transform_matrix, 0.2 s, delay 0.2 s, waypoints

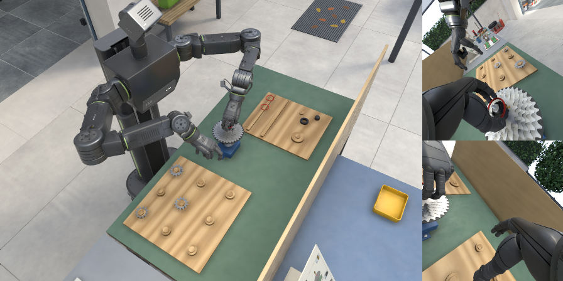R 505 -93 210, 0 1 -100, 90 44 1, 75, tips 13 -4 105, 20 83 105, 5 84 106, -8 34 56, -18 33 49. L 440 96 174, -4 -2 -100, -33 94 0, 37, tips 13 -14 105, 20 -64 105, 5 -63 105, -9 -34 51, -18 -33 46. Base. Camera 1067 -626 1259, -45 44 -78, 74 67 -4
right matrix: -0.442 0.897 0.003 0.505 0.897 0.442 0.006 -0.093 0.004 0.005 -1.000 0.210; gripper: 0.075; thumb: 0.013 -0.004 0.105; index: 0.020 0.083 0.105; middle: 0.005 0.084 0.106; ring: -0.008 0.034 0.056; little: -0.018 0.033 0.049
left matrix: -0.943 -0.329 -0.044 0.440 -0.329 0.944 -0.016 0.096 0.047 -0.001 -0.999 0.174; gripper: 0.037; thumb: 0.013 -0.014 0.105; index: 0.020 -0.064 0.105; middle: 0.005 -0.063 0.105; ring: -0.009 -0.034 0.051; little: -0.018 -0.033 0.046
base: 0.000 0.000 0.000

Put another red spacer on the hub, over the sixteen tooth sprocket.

right matrix: -0.445 0.895 0.003 0.505 0.895 0.445 0.000 -0.093 -0.001 0.003 -1.000 0.210; gripper: 0.074; thumb: 0.013 -0.005 0.105; index: 0.020 0.084 0.105; middle: 0.005 0.083 0.105
left matrix: -0.945 -0.326 0.014 0.438 -0.325 0.938 -0.125 0.098 0.028 -0.122 -0.992 0.171; gripper: 0.023; thumb: 0.013 -0.018 0.104; index: 0.020 -0.062 0.105; middle: 0.005 -0.060 0.105; little: -0.018 -0.033 0.047
